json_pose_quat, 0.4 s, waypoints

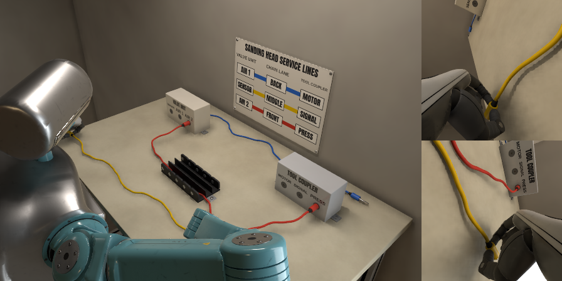R 459 -340 12, 4 -52 -85, 100 8 0, 3, tips 18 33 106, 18 59 108, 6 43 65. L 332 563 12, -7 45 -89, -99 -15 0, 4, tips 18 -33 106, 19 -59 108, 7 -44 64. Base. Camera 27 -692 774, 51 65 -56, 78 -62 0
{"right": {"position": [0.459, -0.340, 0.012], "rotation": [0.201, 0.651, 0.708, -0.185], "gripper": 0.003, "thumb": [0.018, 0.033, 0.106], "index": [0.018, 0.059, 0.108], "middle": [0.006, 0.043, 0.065]}, "left": {"position": [0.332, 0.563, 0.012], "rotation": [0.151, -0.739, 0.633, 0.177], "gripper": 0.004, "thumb": [0.018, -0.033, 0.106], "index": [0.019, -0.059, 0.108], "middle": [0.007, -0.044, 0.064]}, "base": [0.000, 0.000, 0.000]}

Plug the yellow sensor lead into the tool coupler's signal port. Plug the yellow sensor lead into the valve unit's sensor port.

{"right": {"position": [0.462, -0.391, 0.061], "rotation": [0.205, 0.652, 0.705, -0.188], "gripper": 0.000, "thumb": [0.018, 0.041, 0.102], "index": [0.020, 0.048, 0.102], "middle": [0.006, 0.044, 0.063]}, "left": {"position": [0.387, 0.545, 0.061], "rotation": [0.167, -0.715, 0.654, 0.179], "gripper": 0.000, "thumb": [0.018, -0.037, 0.104], "index": [0.019, -0.054, 0.105], "middle": [0.006, -0.044, 0.064]}}
